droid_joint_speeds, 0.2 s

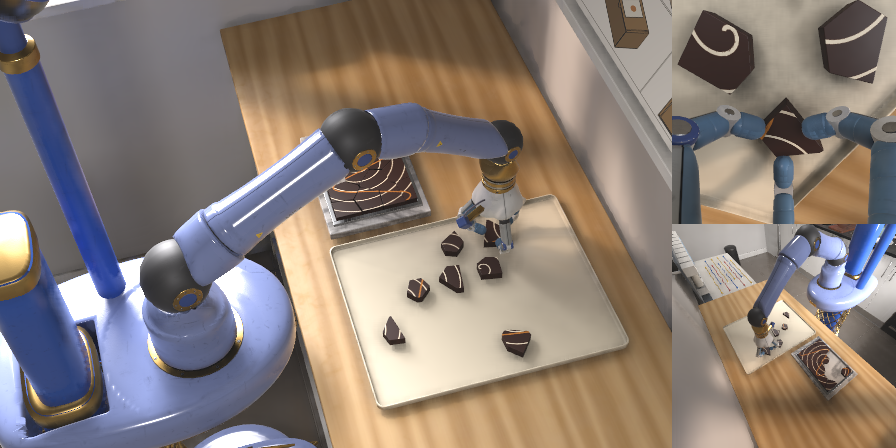R joints -9 60 3 67 -4 53 -74, 639 116 857, 0 0 -100, 5 100 0, 36, tips 0 -26 132, 22 12 133, -23 13 132. Torso joints 577. Base. Camera 118 -1040 2428, 12 63 -77, 96 -28 -8

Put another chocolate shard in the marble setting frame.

[0.00, -0.07, 0.01, 0.01, 0.00, 0.06, 0.00, 0.85, 0.000, 0.000, 0.000, 0.000, 0.000, 0.000, 0.000, 0.000, 0.000, 0.000, 0.000, 0.000, 0.00]
